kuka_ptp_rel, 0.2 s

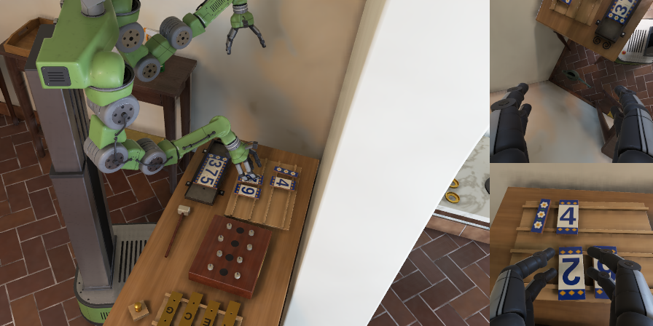R joints -34 -16 57 51 127 83 -59, 555 -14 867, 56 -16 -81, -28 -96 0, 48, tips 18 -32 146, 18 32 147, -18 33 147, -18 -32 147. L joints 33 22 85 12 131 153 94, 547 426 1162, 19 -17 -97, -98 -9 -18, 126, tips 18 74 147, 18 -74 147, -18 -74 147, -18 74 147. Torso joints 771. Base. Camera 268 -1269 2209, 14 69 -71, 99 -11 8

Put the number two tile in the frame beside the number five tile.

R: PTP_REL {A1 -0.05, A2 0.15, A3 -0.18, A4 -0.12, A5 0.01, A6 -0.12, A7 0.15}
R: GRIP(48.3)
L: PTP_REL {A1 -0.01, A2 0.09, A3 -0.13, A4 0.01, A5 0.03, A6 -0.04, A7 0.04}
